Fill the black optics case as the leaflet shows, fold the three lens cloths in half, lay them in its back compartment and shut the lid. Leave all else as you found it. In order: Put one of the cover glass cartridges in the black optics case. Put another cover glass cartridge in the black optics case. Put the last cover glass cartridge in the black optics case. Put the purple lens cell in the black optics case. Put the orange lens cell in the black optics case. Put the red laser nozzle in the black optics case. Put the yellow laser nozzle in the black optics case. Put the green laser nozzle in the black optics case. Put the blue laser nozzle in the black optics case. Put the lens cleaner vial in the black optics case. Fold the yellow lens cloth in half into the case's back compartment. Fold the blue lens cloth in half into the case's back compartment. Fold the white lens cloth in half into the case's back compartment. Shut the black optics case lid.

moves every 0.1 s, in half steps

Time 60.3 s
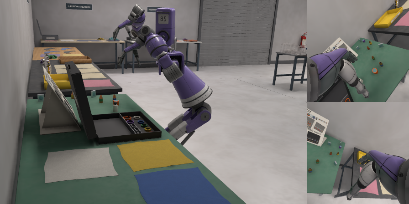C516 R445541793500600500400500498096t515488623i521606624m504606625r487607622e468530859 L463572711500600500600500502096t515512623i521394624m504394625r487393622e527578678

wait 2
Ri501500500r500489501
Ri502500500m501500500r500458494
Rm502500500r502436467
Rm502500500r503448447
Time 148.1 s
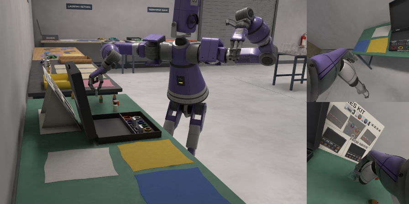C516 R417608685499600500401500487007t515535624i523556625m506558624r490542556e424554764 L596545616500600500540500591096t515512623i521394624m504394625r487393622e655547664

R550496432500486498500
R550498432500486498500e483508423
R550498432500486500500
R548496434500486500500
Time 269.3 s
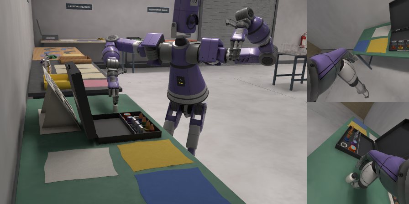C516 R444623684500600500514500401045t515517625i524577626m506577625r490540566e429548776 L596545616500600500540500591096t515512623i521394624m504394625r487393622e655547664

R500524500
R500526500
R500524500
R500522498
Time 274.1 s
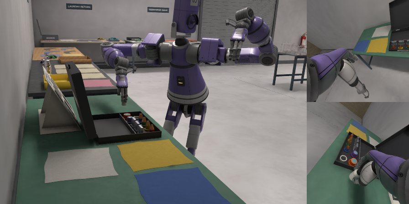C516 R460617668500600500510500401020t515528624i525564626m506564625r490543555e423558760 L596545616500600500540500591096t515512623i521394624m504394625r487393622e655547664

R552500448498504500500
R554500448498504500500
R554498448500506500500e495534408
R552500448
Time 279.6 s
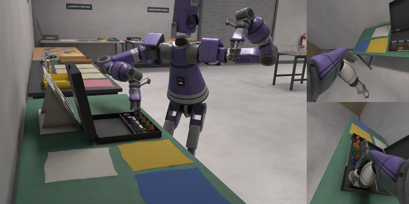C516 R478631650500600500504500400035t515522625i524571625m507571625r490540565e424578728 L596545616500600500540500591096t515512623i521394624m504394625r487393622e655547664

hold
hold
R500490500
R500478500
R500466500
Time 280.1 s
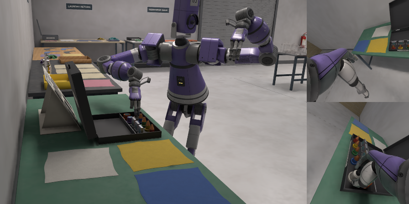C516 R478629650500600500504500400035t515522625i524571625m507571625r490540566e423577728 L596545616500600500540500591096t515512623i521394624m504394625r487393622e655547664

R500456500
R502450496500504500500
R504452492500510500500
R509464486500518500500
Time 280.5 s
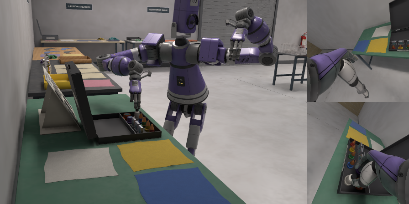C516 R479619649500600499501499400035t515522625i524571625m507571625r490540566e423574726 L596545616500600500540500591096t515512623i521394624m504394625r487393622e655547664

R511474478500524500500
R511478476502526500500
R511478476500528502500
R513480476500528502500e518498441
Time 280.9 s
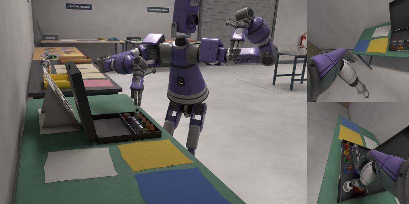C516 R481614644500600500482500402035t515522625i524571625m507571625r490540566e426575715 L596545616500600500540500591096t515512623i521394624m504394625r487393622e655547664

R513482478500526500500
R511484480500524500500
R507486482500520500500
R505488486500516500500
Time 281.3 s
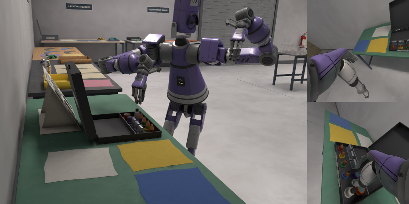C516 R483610640500600500465500406035t515522625i524571625m507571625r490540566e430575705 L596545616500600500540500591096t515512623i521394624m504394625r487393622e655547664

R504492492500510500500
R504496496500506500500
hold
hold
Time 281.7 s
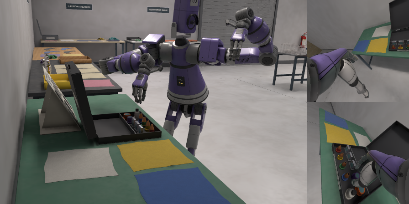C516 R484609639500600500460500408035t515522625i524571625m507571625r490540566e431575702 L596545616500600500540500591096t515512623i521394624m504394625r487393622e655547664

hold
Rt500499500i500502501
Rt500492501i499510502m499506501r500499505
Rt500480501i499520502m499517502r499500524
Rt500471499i498529499m498525502r498525550
Rt500474497i498522498m498525500r497561550
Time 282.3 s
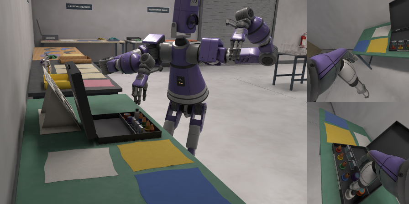C516 R484609639500600500460500408070t515504626i523592627m506587627r489540592e431575702 L596545616500600500540500591096t515512623i521394624m504394625r487393622e655547664

Ri498514497m498520498r498561531
Rr499542507
Rr500518498
hold
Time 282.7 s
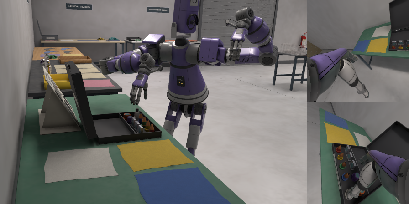C516 R484609639500600500460500408096t515489623i521605624m504606626r487603623e431575703 L596545616500600500540500591096t515512623i521394624m504394625r487393622e655547664

hold
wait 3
B501501499
B502504496
B503507493
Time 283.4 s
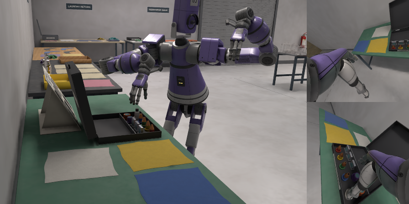C516 R484609639500600500460500409096t515488623i521605624m504606625r487607622e431575702 L596545616500600500541500591096t515512623i521394624m504394625r487393622e655547663

B504510490
B505513488
B506515486
B508518483
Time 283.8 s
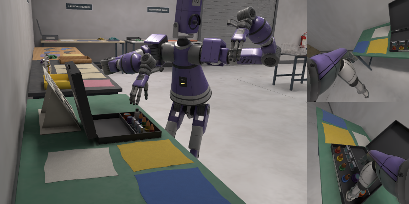C516 R485609637500600500456500410096t515488623i521605624m504606625r487607622e434575703 L596545610500600500544500590096t515512623i521394624m504394625r487393622e657547655

B509520480
B510523478
B511525476
B512527474
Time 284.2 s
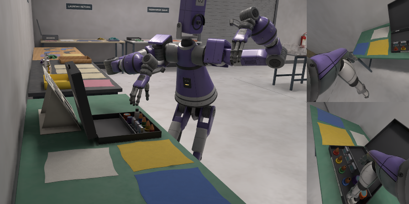C516 R486609633500600500451500413096t515488623i521605624m504606625r487607622e439575702 L595545600500600500550500587096t515512623i521394624m504394625r487393622e659547641

B513529471
B514531470
B515534468
B515534467
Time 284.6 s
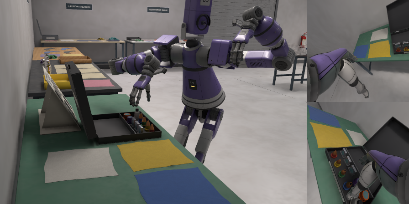C516 R486609628500600500443500418096t515488623i521605624m504606625r487607622e447575701 L592545585500600500557500582096t515512623i521394624m504394625r487393622e659547620

B516535465
B516536465
B517538463
B518539462
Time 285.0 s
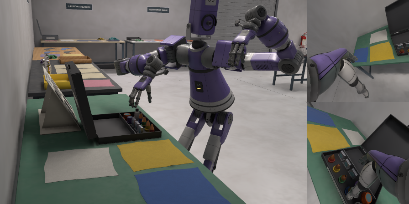C516 R487609623500600499435500424096t515488623i521605624m504606625r487607622e455575699 L587545568500600500566500575096t515512623i521394624m504394625r487393622e658547596

B518540461
B518540461
B518540462
B518539462
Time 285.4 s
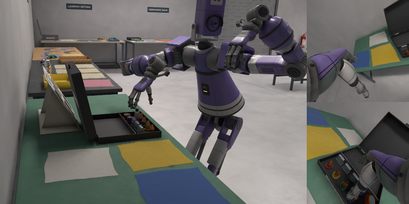C516 R487609616500600500426500432096t515488623i521605624m504606625r487607622e464575696 L580545550500600500574500567096t515512623i521394624m504394625r487393622e654547570

B518540461
B518539462
B518539462
B517537464
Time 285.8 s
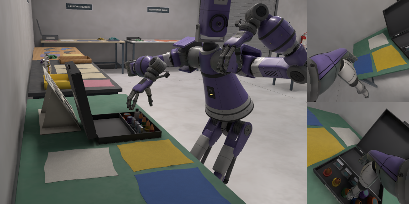C516 R486609610500600500419500441096t515488623i521605624m504606625r487607622e472575692 L571545534500600500581500558096t515512623i521394624m504394625r487393622e646547545

B516537464
B516536465
R500500498 B515533467
B515532469
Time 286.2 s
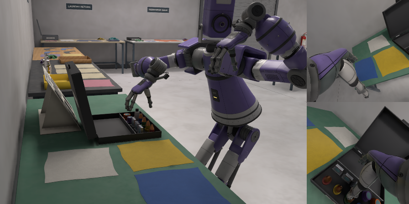C516 R484609604500600500413500450096t515488623i521605624m504606625r487607622e479575687 L561545519500600500587500550096t515512623i521394624m504394625r487393622e637547523

B514531470
B513529472
B512527474
B511525476
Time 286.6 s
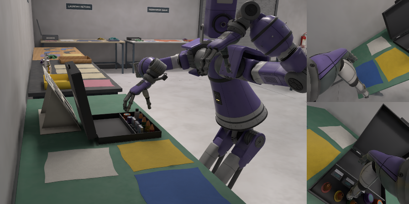C516 R482609600500600500410500457096t515488623i521605624m504606625r487607622e484575683 L552545509500600500591500542096t515512623i521394624m504394625r487393622e628547506

B510523478
B508520480
B507517483
B506514486
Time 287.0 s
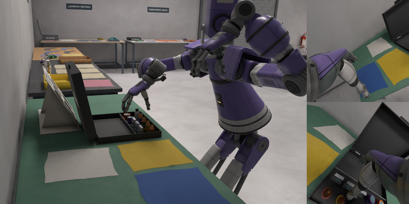C516 R481609597500600500407500463096t515488623i521605624m504606625r487607622e488575680 L545545502500600500593500537096t515512623i521394624m504394625r487393622e621547495

B505512489
B504510491
B503507494
B502503497
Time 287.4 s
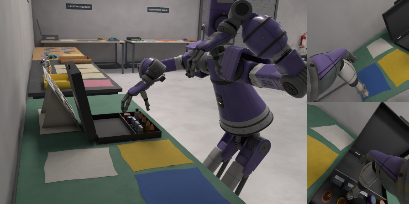C516 R480609595500600500406500466096t515488623i521605624m504606625r487607622e490575678 L542545499500600500594500534096t515512623i521394624m504394625r487393622e617547489

hold
hold
hold
hold
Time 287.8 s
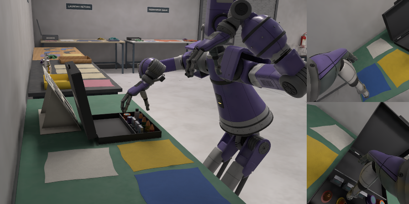C516 R480609596500600500406500466096t515488623i521605624m504606625r487607622e489575678 L541545499500600500594500534096t515512623i521394624m504394625r487393622e617547489

hold
hold
hold
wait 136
R502500494t500506502i500499501m500498500r500498500 L496510502t500499500i500501500m500502500r500502500
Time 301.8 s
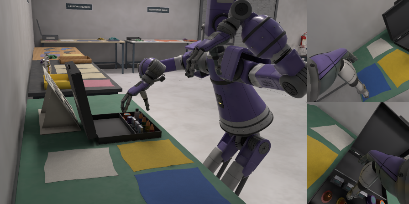C516 R480609595500600500406500466096t515488623i521605624m504606625r487607622e489575678 L541545499500600500594500534096t515512623i521394624m504394625r487393622e617547489

R506500488t500513502i500493501m500493500r500493500 L492520506t500493501i500507501m500507500r500507500
R507502480t500517501i500488501m500488500r500489500 L486534510t500489501i500512501m500512500r500512500
R511502474i500486500m500488500r500489500 L482546513t500485501i500514501m500512500r500512500
R515504467t500510500i500488500m500488500r500489500 L477556515t500487500i500512500m500512500r500512500
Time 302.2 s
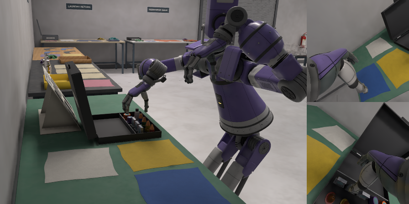C516 R482609592500600500406500466075t515504624i521593626m504595625r487596622e488576673 L539552501500600500594500534081t515501624i521406626m504405625r488404622e616551488

R517504463500498500500t500505500i500489500m500488500r500489500 L473566519t500488500i500511500m500512500r500512500
R517504461t500506500i500494500m500490500r500489500 L473568519500498500500t500495500i500502500m500502500r500507500
R517504461i500495500m500495500r500496500 L473568519t501481499i500510500m500506500r500506500
R515504461t500502500i500499500m500500499r500496500 L473568519t500497500i500503500
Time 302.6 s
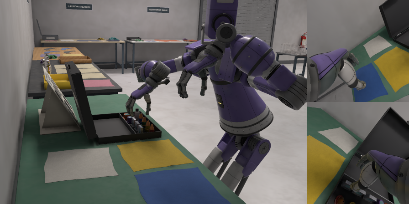C516 R485610583500600500406500465057t515511624i521583625m504583625r487584622e487578664 L533566505500600500594500535060t515489624i521415626m504413625r488415622e614558488

R517504459t501506500i500496500m500499500e496500454 L473570521t500490499i500506499
R517502459t500501500i500499500 L473568521t499506500i500499500
R517502461500498500500t500505500i500496500m500497500 L473568519m500501500
R517506461t500497500i500501500m500499500 L471568519
